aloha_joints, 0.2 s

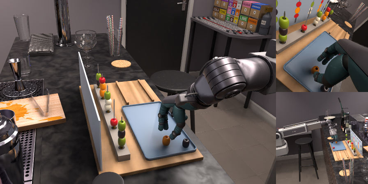R joints 7 94 149 -37 -86 92, 705 -186 65, 14 -1 -99, -11 -99 0, 28, tips 15 26 122, 24 69 123, 6 69 123, -9 31 79, -19 32 71. Torso joints 699. Base. Camera 1088 220 471, -50 -73 -47, -84 55 4
[0.115, 1.637, 0.149, -0.644, -1.504, 1.613, 0.30, 0.015, 0.026, 0.122, 0.024, 0.069, 0.123, 0.006, 0.069, 0.123, -0.009, 0.031, 0.079, -0.019, 0.032, 0.071, 0.699, 0.000, 0.000, 0.000]

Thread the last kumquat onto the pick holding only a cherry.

[0.115, 1.607, 0.149, -0.651, -1.478, 1.621, 0.30, 0.015, 0.025, 0.122, 0.024, 0.069, 0.123, 0.006, 0.069, 0.123, -0.009, 0.031, 0.078, -0.017, 0.032, 0.070, 0.699, 0.000, 0.000, 0.000]
